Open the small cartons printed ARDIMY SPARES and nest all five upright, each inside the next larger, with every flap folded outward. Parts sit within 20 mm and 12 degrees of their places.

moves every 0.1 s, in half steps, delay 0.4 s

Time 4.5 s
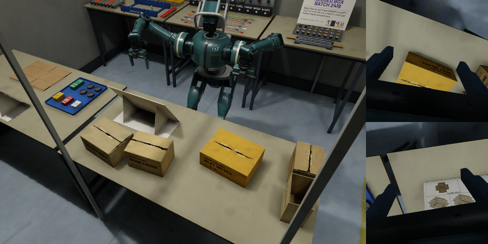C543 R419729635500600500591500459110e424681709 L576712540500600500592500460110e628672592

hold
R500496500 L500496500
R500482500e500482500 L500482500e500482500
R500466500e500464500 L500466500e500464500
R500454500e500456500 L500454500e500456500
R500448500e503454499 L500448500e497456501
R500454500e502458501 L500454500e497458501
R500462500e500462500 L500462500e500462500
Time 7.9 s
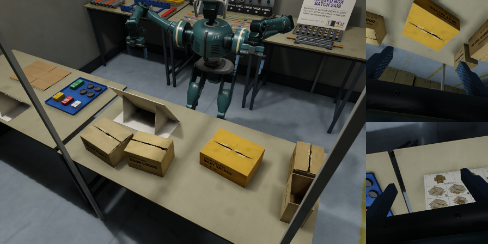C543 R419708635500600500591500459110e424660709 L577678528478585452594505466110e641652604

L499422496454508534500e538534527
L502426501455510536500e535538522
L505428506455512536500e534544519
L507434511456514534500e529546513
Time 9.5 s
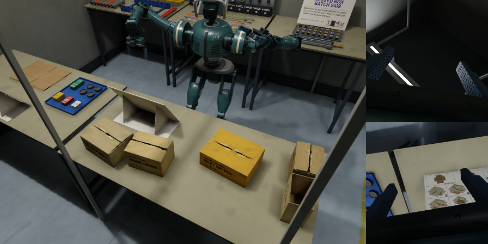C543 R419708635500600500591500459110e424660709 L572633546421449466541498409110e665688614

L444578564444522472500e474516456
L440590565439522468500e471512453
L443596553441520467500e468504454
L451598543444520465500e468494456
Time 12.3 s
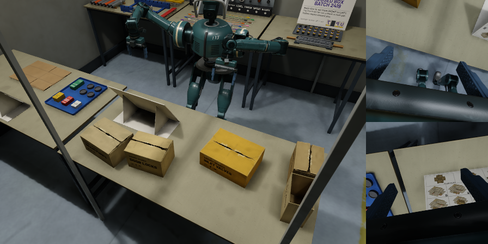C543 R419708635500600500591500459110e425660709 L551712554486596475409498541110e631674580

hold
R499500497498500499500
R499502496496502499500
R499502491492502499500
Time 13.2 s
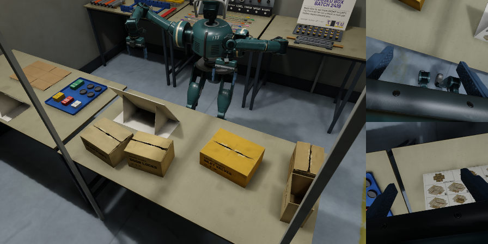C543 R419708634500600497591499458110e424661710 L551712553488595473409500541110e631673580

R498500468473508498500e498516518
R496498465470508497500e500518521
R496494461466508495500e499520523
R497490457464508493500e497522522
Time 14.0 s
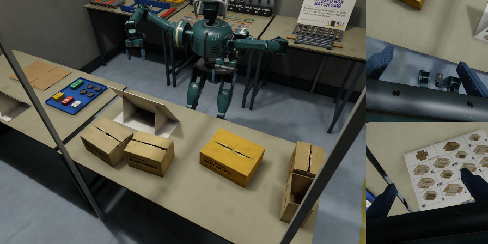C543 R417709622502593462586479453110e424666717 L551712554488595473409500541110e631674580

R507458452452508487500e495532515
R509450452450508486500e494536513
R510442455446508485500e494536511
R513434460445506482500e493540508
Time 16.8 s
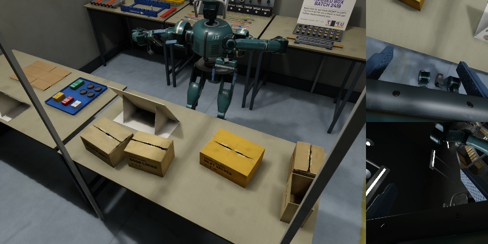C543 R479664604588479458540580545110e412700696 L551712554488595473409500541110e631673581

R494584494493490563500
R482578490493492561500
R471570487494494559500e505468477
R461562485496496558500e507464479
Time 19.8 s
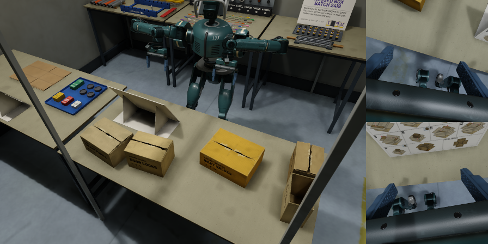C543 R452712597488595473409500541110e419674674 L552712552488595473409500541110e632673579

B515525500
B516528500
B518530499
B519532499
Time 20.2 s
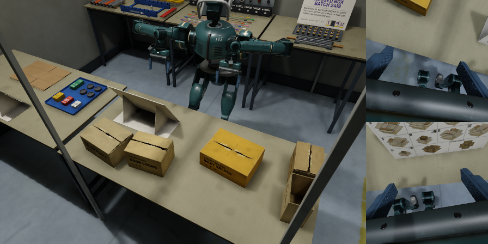C543 R456712591488595473409500541110e423674668 L556712546488595473409500541110e636673573

B520534500
B521535500
B522536499
B522537499
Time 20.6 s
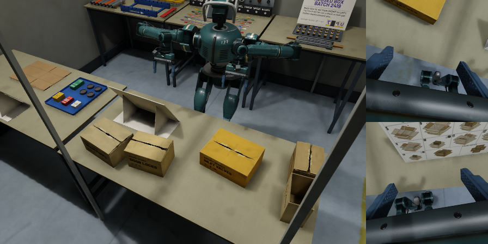C543 R464712580488595473409500541110e431674656 L564712534488595473409500541110e644673561

B523538499
B523538500
B523538500
B522537499
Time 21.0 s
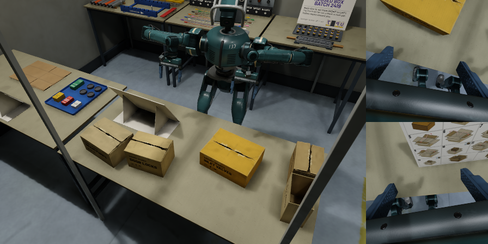C543 R474712565488595473409500541110e442674641 L574712519488595473409500541110e654673546

B522537499
B521536499
B521535500
B520533500
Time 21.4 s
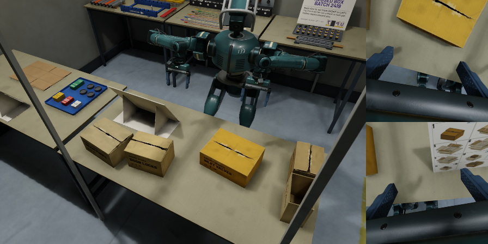C543 R485712549488595473409500541110e453674625 L586712503488595473409500541110e665673530

B518531499
B517528499
B516526500
B514524500
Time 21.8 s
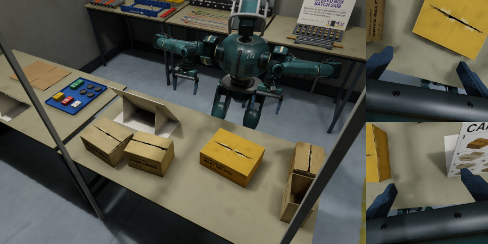C543 R496712534488595473409500542110e463674610 L596712488488595473409500542110e676673514

B512521499
B510517499
B508514500
B507511500
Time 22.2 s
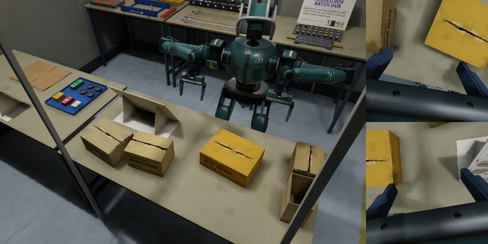C543 R504712521488595473409500542110e472674598 L604712475488595473409500542110e684673502

B505508500
B503504500
hold
hold
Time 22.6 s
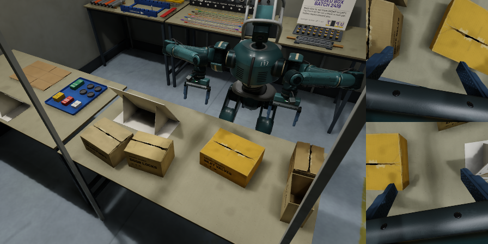C543 R509712514488595473409500542110e477674591 L609712467488595473409500542110e689673494

hold
hold
R503512497504502501492 L494518494504522499488
R509526492508504502477 L485536487509544499471
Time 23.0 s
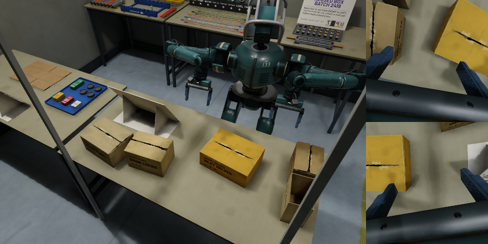C543 R511712511488595473409500542110e479674588 L611712465488595473409500542110e691673491

R514538488513506504500 L479552479511558499500
R517546486515508505467 L476558478510568501463
R519558485519510506500 L476560478509574505500
R523566482521512507462 L476560478506576508463
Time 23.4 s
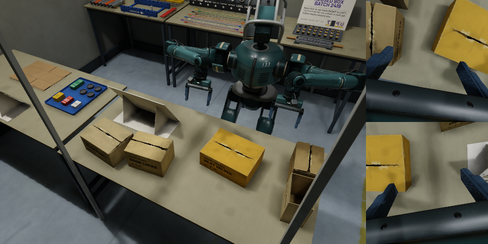C543 R511713512487596474409500542107e479674587 L610713465486596475412500548109e690674491

R526572479523514507500 L476560478505574512500e482536484
R525574481524514510460 L476560478504572514464e480534485
R525572481522512509500 L476562478500574519500e476540484
R523568480520512509464 L476562476499574523464e475542486
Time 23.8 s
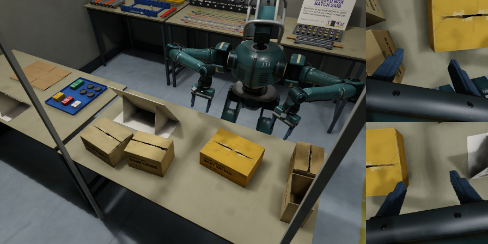C543 R515723508482598487412491547071e482674577 L605726460477597492446494584073e689682488

R520558483518510510500 L476560476498572527500e467546483
R516548488514508509474 L476558478495568528472
R514536490511506506500 L478550483496556526500
R509528492508504502500 L483538486495542522500
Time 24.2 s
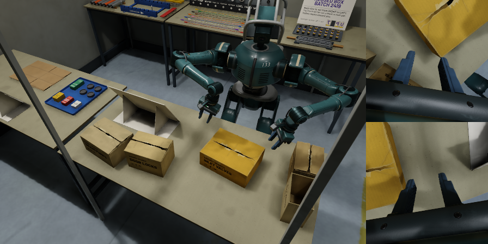C543 R520739504476597506419476553035e490678560 L600739455468594511501489599037e684691484

R506514495504502501500 L492520491496524513500
hold
L499500502
hold
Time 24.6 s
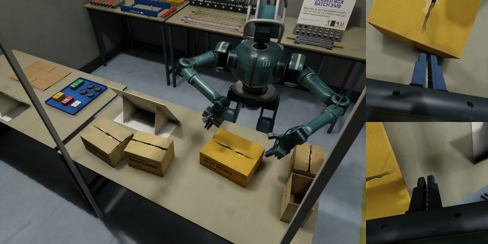C543 R524750501471593520424464555000e498683549 L595752450459587528550495586001e676701481

R500502500 L500504500
R500516500 L499518502
R502534501 L496536505
R504546499 L494548506
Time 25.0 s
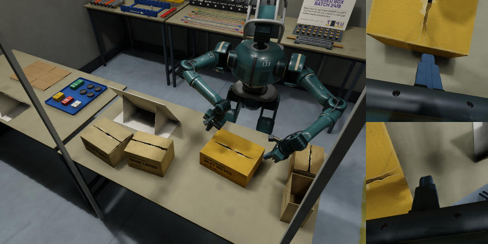C543 R525752500470593522425463555000e499684547 L594755449458585531559500581000e674703481

R504552499 L494552506
R505546497 L494546506
R505536497 L494536505
R504520499 L497520501
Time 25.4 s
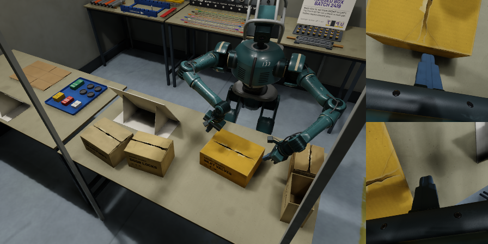C543 R525756500470593522425463555000e499686547 L593759450458585531559500581000e674705481

hold
L500500500
hold
R501500498 L497500501501500498500
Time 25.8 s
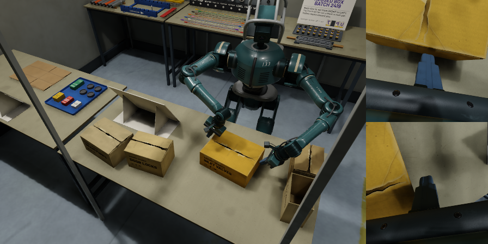C543 R526766500470593522425463555000e500691545 L592769451458585531559500581000e673709481

R506500494 L493498502
R511500491 L486496504
R511500493500502500500 L489498503
R508500496 L493498502
R505500497 L497500503
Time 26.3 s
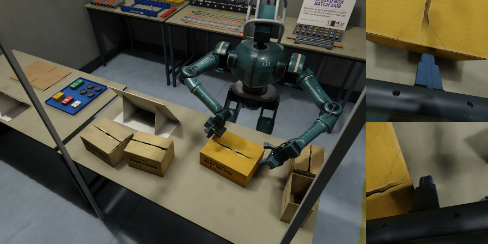C543 R526767500470593522425463555000e501691544 L592770451458585531559500581000e672710481

R506500495 L496500505
R506496495
R505492497 L494498505
R504488499
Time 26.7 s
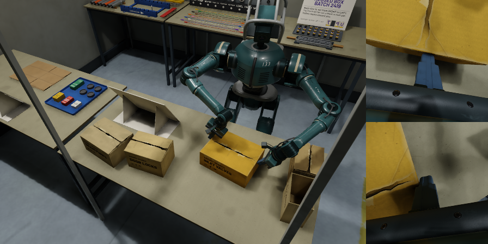C543 R528767498470593522426463556000e502692543 L589769452458586531559499581000e671710480

R504486499
R505488497 L497498503
R505490497 L497496503
R504490499 L495494503
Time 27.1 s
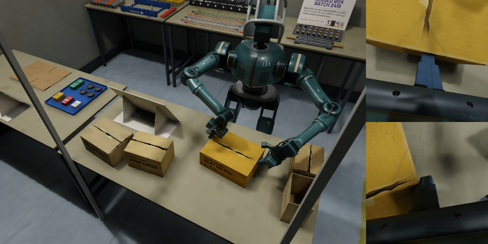C543 R528766498470593523426462556000e503692543 L590769452459586530559500581000e671710480

R504492499 L494494505
L494494506
R505496497 L494494506
R504496499 L492494506501502503500
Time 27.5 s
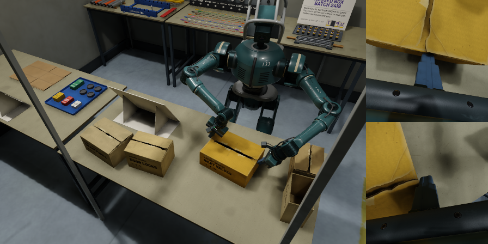C543 R528764498470593522426462556000e502691543 L590769452459586530559500581000e671709480

R503496499 L492494506
hold
R504498499 L494498506
hold
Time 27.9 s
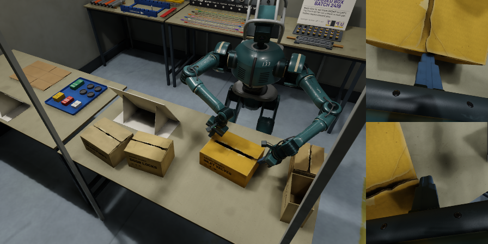C543 R528763499470593523426462556000e502690543 L589767452459586530559500581000e671709480

hold
R495498503
R487498508499494497500 L499502502500500500500
R482500511497472482500 L502502501
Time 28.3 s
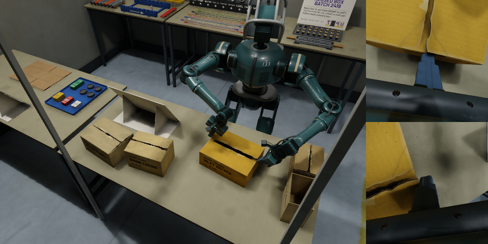C543 R528763499470593523426462556000e502690543 L589767452458586531559500581000e671709480

R484504510494450467500
R492506504491438462500 L499500502
R498506499487436462500 L499498504
R501504498482436463500 L499496504
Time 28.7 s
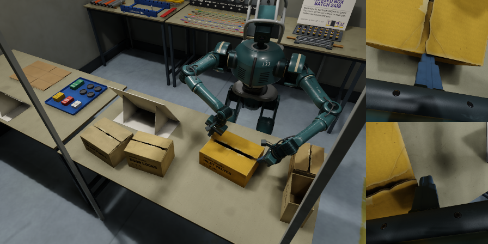C543 R527762500470593521425463554000e500689545 L588766453458585531559500581000e671709480

R501504498479434466500 L499494504
R503506499476434471500 L499494504
R503504497471436474500 L499496504500502500500
R503504497465436476500
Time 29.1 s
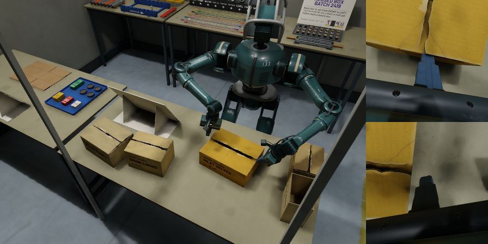C543 R525764501490599506402489518000e489692557 L589766453458586531559500581000e671708480

R505504497463436478500 L497498501
R506504495460438481500
R509504492459442485500
R514504488467458492500
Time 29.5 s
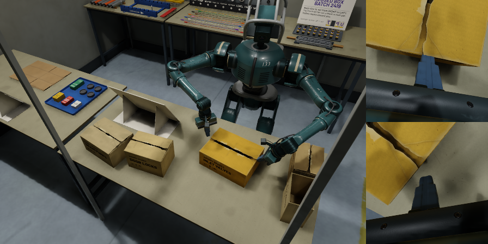C543 R525765500515598488406510468000e480697570 L588765454459586531560500580000e672708480

R521498486480478496500 L500498500
R522482490492490498500 L504484501
R519468500 L506466506
R520452510506500495500 L510450516508500496500
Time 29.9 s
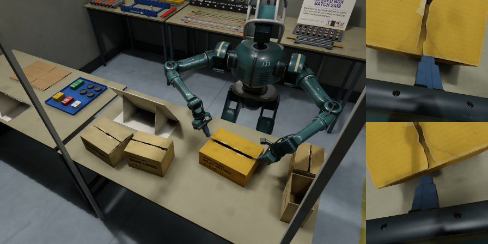C543 R527765499538588472433505426000e476704582 L588765454459586531560500580000e671708480

R522444517511502491500 L513446525513500492500
R522444522513500492500e498476499 L518446531514500490500
R524446529513500492500e497474503 L520450536514500490500
R526454536513500492500 L524458537513500492500
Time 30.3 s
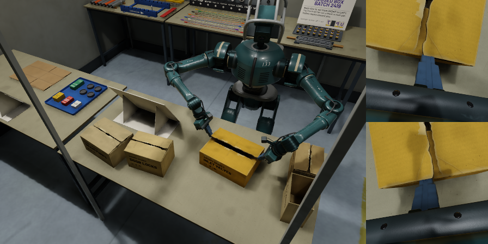C543 R531762497542585469441500419000e476705582 L589761454459586531560500580000e673706480

R528462538513500492500 L530464539513500492500
R533472542514500490500 L533474542513500492500
R535482547514500490500 L534486546514500490500
R538494546514500490500 L530496550514502490500e525490508
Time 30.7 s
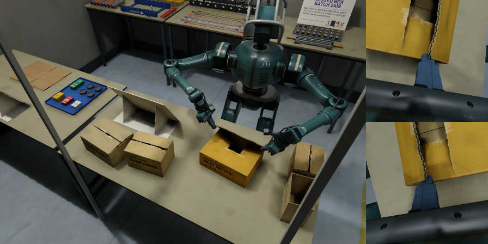C543 R535750502548585476441510420000e476700582 L593750460464585539559488580000e675702481

R541502542514500490500 L527504553514502490500e524496510
R544512539511500491500 L523512553511500491500e524504510
R545522535509500492500 L519522552508500494500
R542532534 L520534548506500495500
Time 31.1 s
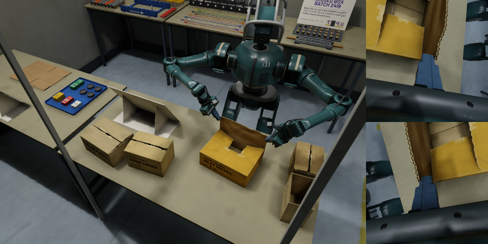C543 R543743512554583484442522421000e475698585 L600744470470583547558477578000e681700482

R540542534 L523544545
R533554536 L525554539
R525560533 L523560533
R519562527 L519560527
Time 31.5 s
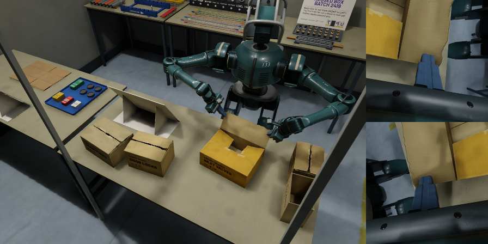C543 R552746520559580491444533424000e475700585 L605746482475581554556467576000e686700485

R516552522e503518499 L514552521
R509504511e501494498 L509508511
R501454503 L503460503
R499428496503504503500 L501434498
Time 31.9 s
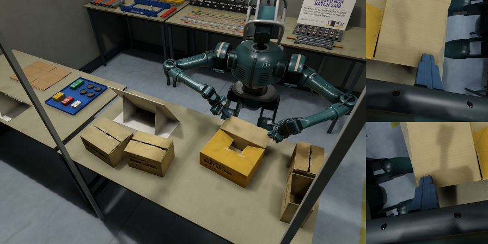C543 R560757528560580491444533424000e475704586 L610758491476580555556465575000e692704488

R500428485506512508500 L499432491498496499500
R502456461511532518500 L496444461493484496500e499470497
R502486435514552528500 L491462430489470494500
R503500423513564531500 L487478410487460494500
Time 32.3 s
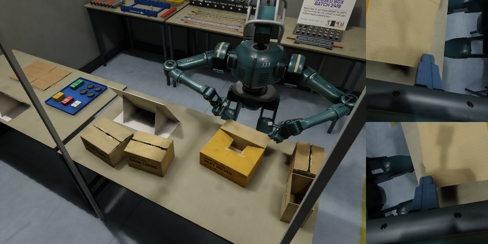C543 R562759531560580491444534424000e475704586 L612760493476580555556465575000e695705490

R503506423509568532500 L487490402485456495500
R503508425503570530500e558452409 L486492399484454497500
R503508425498572527500e567456414 L486492397485454500500
R503508423490572524500 L486494397489452503500
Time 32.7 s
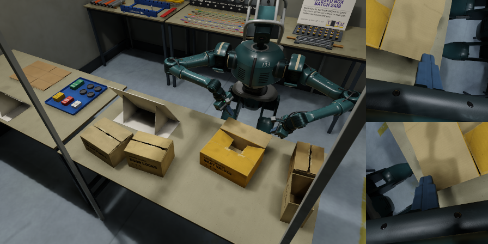C543 R562749523546588485424530442000e478695576 L611748485471583547545468583000e695700489

R503508423485572522500 L486494399488452505500
R503508425481570519500 L486494405490456505500e487490494
R502508427476566517500 L487492414491462508500
R503506438475556513500 L491496434494470506500
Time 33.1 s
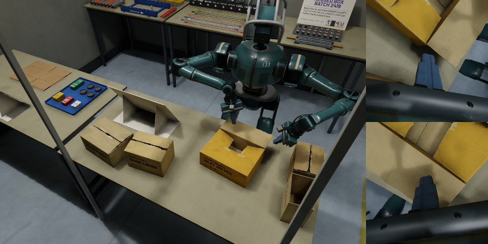C543 R563750506513595473401511491000e491685556 L608745463461588526513477596000e693698488

R504504455478542510500 L494498454496478505500
R501502477488522505500 L495498475497488503500
R500502494
R498502499500502500500
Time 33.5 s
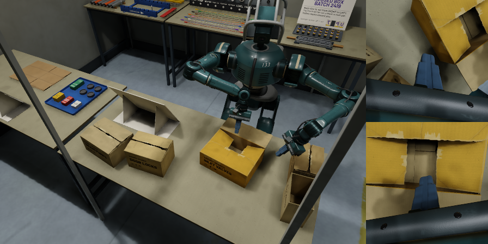C543 R563752489481590461409499542000e508682540 L606744442452587506481483597000e690697487

hold
hold
R495518490
R488538477500498500500
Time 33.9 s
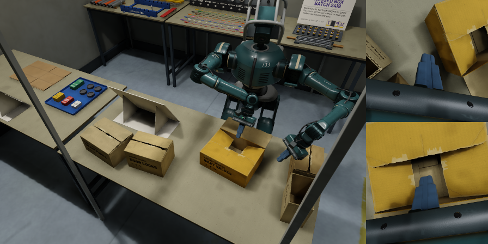C543 R564752483469585458419500559000e516683536 L605743436450586499471485595000e689697486

R482552469
R481558469
R480556471
R481548473e503522497
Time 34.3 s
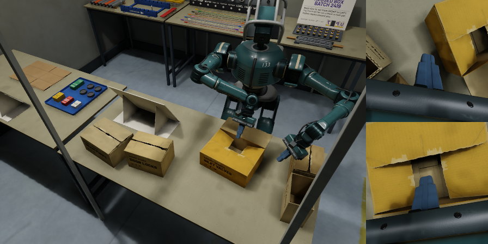C543 R563754482468585458420500559000e516684535 L605743436450586499471485595000e689697486

R483538476
R483526476
R485506481501500498500
R490486484
